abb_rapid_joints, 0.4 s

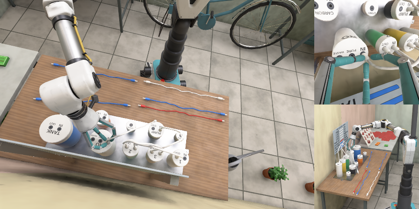R joints 109 63 -115 82 110 -61 -28, 676 -457 215, 30 26 -92, 70 60 40, 15, tips 0 -11 197, 14 10 198, -12 6 198. Torso joints 368. Base. Camera 808 -358 909, -36 17 -92, 13 98 13
MoveAbsJ [109.1,63.4,-114.7,82.1,109.7,-61.2,-27.8], vmax, fine, tool0;
g_MoveTo 14.8;
Set_thumb [0.0,-10.8,197.3];
Set_index [13.7,10.3,198.5];
Set_middle [-12.3,5.8,197.8];
Set_torso [367.5];
Set_base [0.0,0.0,0.0];

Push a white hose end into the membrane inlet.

MoveAbsJ [109.6,61.9,-115.0,81.1,109.0,-63.2,-27.1], vmax, fine, tool0;
g_MoveTo 16.8;
Set_thumb [0.0,-15.9,199.4];
Set_index [12.5,6.6,199.5];
Set_middle [-11.8,6.8,199.8];
Set_base [0.1,-0.1,0.0];
